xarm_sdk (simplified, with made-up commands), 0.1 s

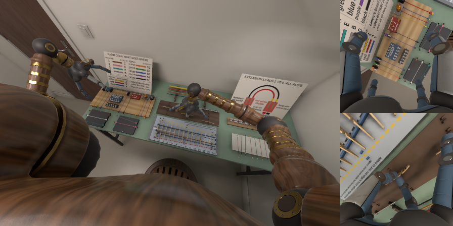R 567 -4 848, 0 0 -100, 100 2 0, 0, tips 0 -9 179, 138 0 164, 0 10 179, -139 0 163. L 520 633 1063, 21 -27 -94, -37 -91 18, 195, tips 0 110 179, 110 0 179, 0 -110 179, -110 0 179. Base. Camera 100 20 1635, 48 13 -87, 25 -97 0
right.set_servo_cartesian([566.9, -3.7, 848.5, -180.0, 0.0, 91.2])
right.set_gripper_position(0)
right.move_thumb(0.0, -8.5, 179.1)
right.move_index(138.4, 0.0, 163.9)
right.move_middle(-0.2, 10.1, 179.1)
right.move_ring(-138.8, 0.0, 163.4)
left.set_servo_cartesian([519.7, 632.9, 1062.7, 169.0, -16.8, -18.7])
left.set_gripper_position(850)
left.move_thumb(0.0, 109.8, 178.8)
left.move_index(109.7, 0.0, 178.8)
left.move_middle(0.0, -109.8, 178.8)
left.move_ring(-109.8, 0.0, 178.8)
base.move(0.0, 0.0, 0.0)

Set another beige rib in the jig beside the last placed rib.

right.set_servo_cartesian([567.6, -4.0, 865.6, -180.0, 0.0, 91.2])
right.move_thumb(0.0, -4.6, 177.1)
right.move_index(133.0, 0.0, 167.3)
right.move_middle(-0.2, 4.3, 175.9)
right.move_ring(-132.9, 0.0, 167.6)
left.set_servo_cartesian([519.8, 633.0, 1062.6, 169.0, -16.8, -18.7])
base.move(0.1, 0.1, 0.0)
